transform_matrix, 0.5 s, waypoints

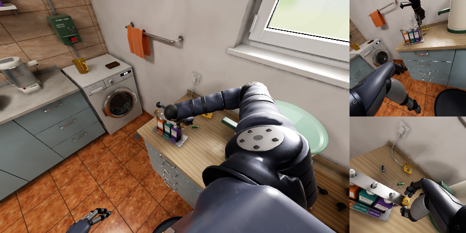R 429 -430 174, 0 0 -100, 9 -100 0, 35, tips 15 22 124, 23 71 125, 7 71 125, -10 41 63, -21 39 58. L 304 120 145, -18 -29 -94, -66 74 -10, 96, tips 15 12 123, 21 -106 124, 4 -106 125, -13 -107 122, -28 -104 102. Base. Head -44 47. Camera 107 -55 778, 49 -47 -73, -69 -72 0
right matrix: 0.996 0.088 -0.001 0.429 0.088 -0.996 0.000 -0.430 -0.001 0.000 -1.000 0.174; gripper: 0.035; thumb: 0.015 0.022 0.124; index: 0.023 0.071 0.125; middle: 0.007 0.071 0.125; ring: -0.010 0.041 0.063; little: -0.021 0.039 0.058
left matrix: -0.727 -0.664 -0.176 0.304 -0.607 0.741 -0.288 0.120 0.321 -0.103 -0.941 0.145; gripper: 0.096; thumb: 0.015 0.012 0.123; index: 0.021 -0.106 0.124; middle: 0.004 -0.106 0.125; ring: -0.013 -0.107 0.122; little: -0.028 -0.104 0.102
base: 0.000 0.000 0.000
head: -0.766 0.821

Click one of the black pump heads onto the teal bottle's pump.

right matrix: 0.996 0.088 -0.002 0.429 0.088 -0.996 0.000 -0.433 -0.002 -0.001 -1.000 0.189; gripper: 0.034; ring: -0.010 0.040 0.065; little: -0.021 0.039 0.059
left matrix: -0.727 -0.664 -0.176 0.304 -0.607 0.741 -0.288 0.120 0.321 -0.102 -0.941 0.145
